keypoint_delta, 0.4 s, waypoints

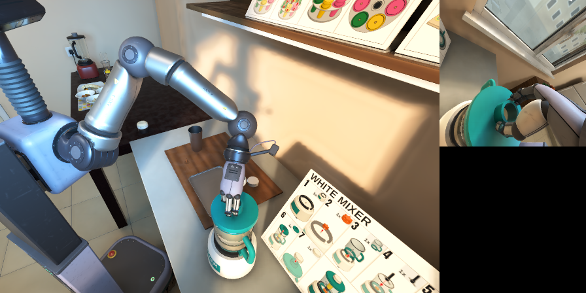R 36 461 342, 0 100 0, -29 0 -96, 35, tips 13 13 104, 20 61 105, 6 61 105, -8 36 47. Base. Camera 726, 0 62 78, 100 1 0

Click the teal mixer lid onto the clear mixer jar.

R500504500496501486505501514t501523494i499488498m500489496r500500500 B500500500
